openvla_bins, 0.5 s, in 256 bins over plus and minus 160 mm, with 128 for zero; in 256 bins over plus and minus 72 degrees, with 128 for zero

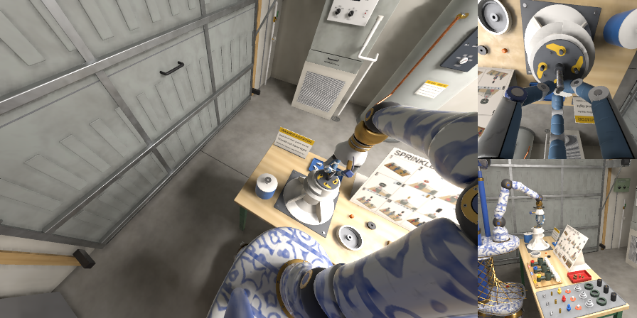R 353 42 594, 0 57 82, -53 -70 48, 10, tips 0 -12 146, 12 7 146, -11 7 146. Base. Camera 1483, 0 -57 -82

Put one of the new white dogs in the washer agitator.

128 132 133 128 128 128 0 128 128 128 128 128 128 128 128 128 128 128 128
